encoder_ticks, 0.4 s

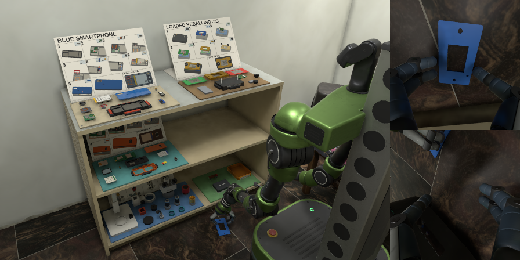R joints -1 9 54 68 -102 46, 408 -31 103, -10 61 -79, 45 -68 -58, 81, tips 0 -49 146, 12 49 147, -12 49 147. L joints -19 11 53 -43 -69 -74, 483 158 25, 0 -1 -100, 34 94 -1, 57, tips 0 38 135, 12 -36 136, -12 -36 136. Torso joints 52. Base. Camera -451 922 1365, 73 -45 -52, -53 -85 0
2036,2147,2664,2821,891,2566,81,0,-49,146,12,49,147,-12,49,147,1836,2173,2652,1561,1261,1209,57,0,38,135,12,-36,136,-12,-36,136,52,0,0,2048

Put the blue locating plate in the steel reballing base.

2036,2147,2664,2821,891,2566,81,0,-50,146,12,49,147,-12,49,147,1833,2186,2620,1552,1272,1219,57,0,38,135,12,-36,136,-12,-36,136,52,0,0,2048
